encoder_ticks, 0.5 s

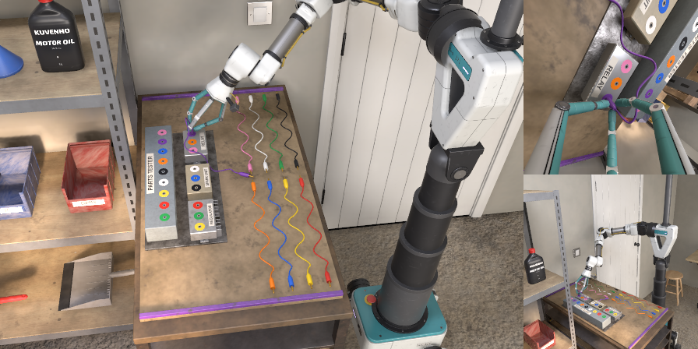R joints 76 66 -110 101 40 -37 66, 666 -406 75, 57 0 -82, 82 -1 57, 13, tips 0 -9 196, 12 10 200, -11 9 199. Torso joints 539. Base. Camera 682 1005 1229, -12 -71 -70, -99 15 2
2915,2797,793,3193,2502,1627,2795,13,0,-9,196,12,10,200,-11,9,199,539,0,0,2048

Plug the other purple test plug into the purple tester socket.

3045,2803,813,3345,2731,1340,2834,31,0,-22,199,19,11,200,-19,11,199,540,0,0,2048
